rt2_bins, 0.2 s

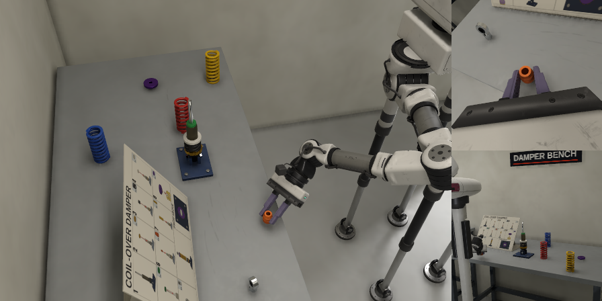R 705 153 819, 71 35 -61, 44 -90 0, 28. Base. Camera 1057 861 1937, -20 -65 -73, -95 30 0

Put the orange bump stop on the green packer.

0 137 110 155 128 128 116 216 128 128 128
